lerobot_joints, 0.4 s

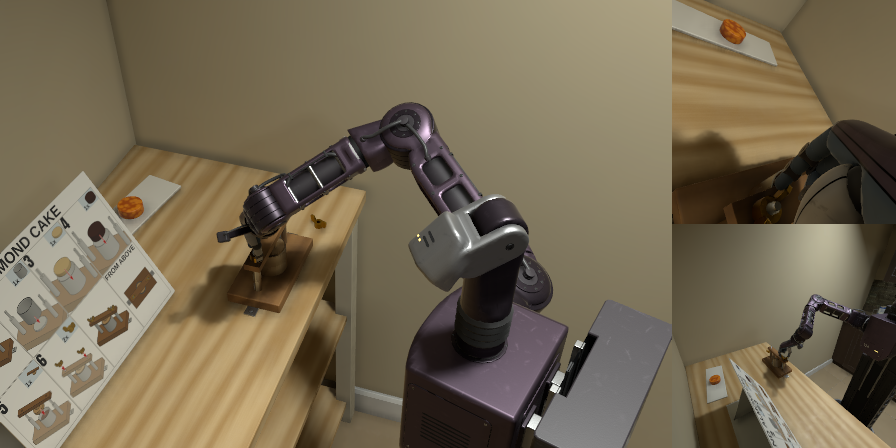R joints 111 35 -126 97 67 -72 108, 574 -195 990, 0 0 -100, 78 -63 0, 17, tips 8 19 104, 14 60 106, 5 37 61, -8 34 55, -17 33 49. Torso joints 681. Base. Camera -156 637 2042, 41 -62 -67, -84 -54 -1
{"j1.pos": 111.2, "j2.pos": 34.7, "j3.pos": -126.5, "j4.pos": 97.4, "j5.pos": 66.5, "j6.pos": -71.9, "j7.pos": 107.6, "grip.pos": 21, "thumb_x.pos": 8.2, "thumb_y.pos": 19.3, "thumb_z.pos": 104.3, "index_x.pos": 13.8, "index_y.pos": 60.4, "index_z.pos": 105.8, "middle_x.pos": 5.3, "middle_y.pos": 36.7, "middle_z.pos": 61.5, "ring_x.pos": -8.1, "ring_y.pos": 34.1, "ring_z.pos": 54.8, "little_x.pos": -17.5, "little_y.pos": 32.8, "little_z.pos": 49.3, "t1.pos": 680.6, "forward.pos": 0.0, "left.pos": 0.0, "turn_left.pos": 0.0}

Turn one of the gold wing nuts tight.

{"j1.pos": 119.2, "j2.pos": 37.3, "j3.pos": -126.1, "j4.pos": 97.2, "j5.pos": 72.7, "j6.pos": -74.1, "j7.pos": 99.8, "grip.pos": 23, "thumb_x.pos": 12.9, "thumb_y.pos": 17.4, "thumb_z.pos": 104.7, "index_x.pos": 12.4, "index_y.pos": 60.8, "index_z.pos": 105.8, "middle_x.pos": 5.3, "middle_y.pos": 36.8, "middle_z.pos": 61.8, "ring_x.pos": -8.1, "ring_y.pos": 34.1, "ring_z.pos": 55.2, "little_x.pos": -17.2, "little_y.pos": 32.8, "little_z.pos": 49.1, "t1.pos": 679.4, "forward.pos": 0.0, "left.pos": -0.1, "turn_left.pos": 0.0}
